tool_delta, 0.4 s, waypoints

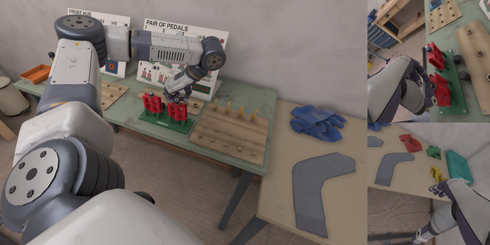R 574 282 -151, 0 100 0, 74 0 68, 96, tips 15 -12 123, 21 106 124, 4 106 125, -13 107 122, -28 104 102. L -25 422 516, 0 100 1, 99 0 -11, 4, tips 18 -33 107, 18 -61 108, 6 -44 74, -10 -40 66, -21 -39 60. Base. Head 47 46. Camera 536, 0 72 70, 100 0 0

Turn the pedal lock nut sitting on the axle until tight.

R500500500500500500500t500500500 L500500499500499498496t501492495i502511495m500500500r500500499l500500499 B500500500
